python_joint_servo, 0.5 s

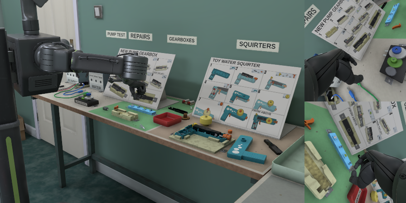R joints 84 47 -99 124 38 -74 57, 492 -136 888, 13 -28 -95, 91 42 0, 1, tips 15 29 90, 16 47 92, 5 37 54, -9 35 48, -18 34 44. L joints 115 101 -118 135 70 -57 25, 395 338 937, 0 0 -100, -97 25 0, 20, tips 13 -17 104, 13 -62 105, 5 -37 62, -8 -34 55, -18 -33 50. Torso joints 679. Base. Camera -288 -1392 1323, 54 79 -29, 83 -56 -1
right.servo_j([1.467, 0.820, -1.730, 2.168, 0.662, -1.295, 0.995])
right.gripper.move(0.001)
right.move_thumb(0.015, 0.029, 0.090)
right.move_index(0.016, 0.047, 0.092)
right.move_middle(0.005, 0.037, 0.054)
right.move_ring(-0.009, 0.035, 0.048)
right.move_little(-0.018, 0.034, 0.044)
left.servo_j([2.006, 1.755, -2.056, 2.348, 1.220, -0.987, 0.431])
left.gripper.move(0.020)
left.move_thumb(0.013, -0.017, 0.104)
left.move_index(0.013, -0.062, 0.105)
left.move_middle(0.005, -0.037, 0.062)
left.move_ring(-0.008, -0.034, 0.055)
left.move_little(-0.018, -0.033, 0.050)
torso.move(0.679)
base.move(0.000, 0.000, 0.000)

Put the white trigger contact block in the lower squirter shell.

right.servo_j([1.711, 0.878, -1.988, 2.073, 0.797, -1.436, 1.406])
right.gripper.move(0.000)
right.move_thumb(0.015, 0.032, 0.088)
right.move_index(0.016, 0.044, 0.090)
right.move_middle(0.005, 0.037, 0.055)
right.move_little(-0.017, 0.034, 0.045)
left.servo_j([2.013, 1.755, -2.045, 2.349, 1.233, -1.000, 0.428])
left.move_index(0.013, -0.061, 0.105)
left.move_little(-0.018, -0.033, 0.049)
torso.move(0.674)
